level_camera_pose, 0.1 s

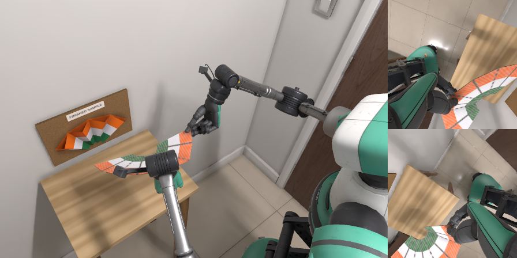R 29 732 673, -72 47 -52, 41 88 22, 0, tips 15 41 123, 19 52 124, 6 51 125, -10 43 56, -22 42 50. L -49 735 517, -7 49 87, -16 -86 48, 0, tips 15 -40 124, 24 -50 125, 6 -51 125, -10 -43 56, -22 -42 51. Base. Camera 1002, 5 73 68, 100 -6 0
R507683418428547448541588522000t500500500i500500500m500500500r500500500l500500500 L488684379493549587484414548000t500500500i500500500m500500500r500500500l500500500 B500500500

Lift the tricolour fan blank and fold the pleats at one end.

R508684417424538448543590504000t504531483i501486493m498483489l501499501 L488685379492540591471411537000t505466482i494517491m498517489r500501500l501500501
